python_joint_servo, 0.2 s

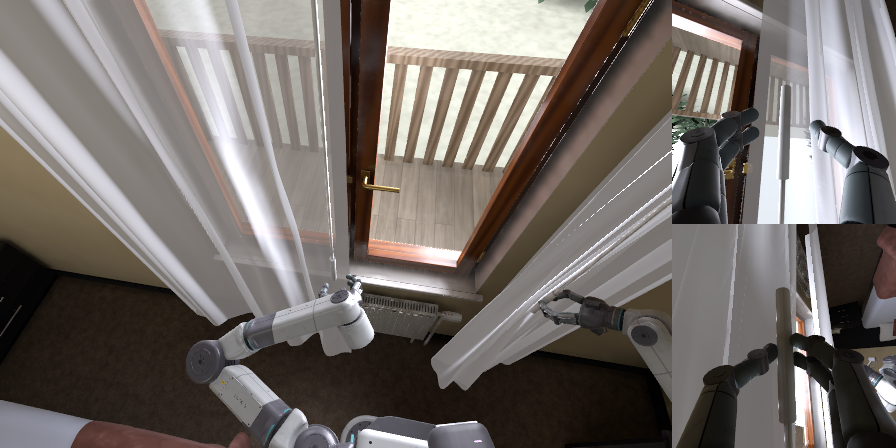R joints 133 89 -118 118 131 -55 -132, 519 -316 1197, 37 74 -57, -89 45 0, 10, tips 0 -14 145, 12 14 146, -12 13 146. L joints 76 67 -52 137 -133 105 166, 475 289 1200, 72 32 -61, -40 91 0, 56, tips 0 37 146, 12 -36 147, -12 -36 147. Torso joints 320. Camera 37 187 2210, 54 12 -83, 18 -98 -3
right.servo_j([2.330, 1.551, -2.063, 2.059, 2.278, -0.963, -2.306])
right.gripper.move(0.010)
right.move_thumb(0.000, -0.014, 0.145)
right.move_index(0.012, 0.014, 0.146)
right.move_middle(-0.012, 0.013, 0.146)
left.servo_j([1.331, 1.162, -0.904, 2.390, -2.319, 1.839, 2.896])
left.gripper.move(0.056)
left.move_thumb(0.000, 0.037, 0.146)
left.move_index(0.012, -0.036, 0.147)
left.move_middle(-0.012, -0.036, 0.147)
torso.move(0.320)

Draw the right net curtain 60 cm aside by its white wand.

right.servo_j([2.327, 1.551, -2.066, 2.059, 2.274, -0.959, -2.307])
right.gripper.move(0.000)
right.move_thumb(0.000, 0.007, 0.134)
right.move_index(0.012, -0.002, 0.139)
right.move_middle(-0.012, -0.003, 0.139)
left.servo_j([1.329, 1.165, -0.905, 2.389, -2.320, 1.836, 2.895])
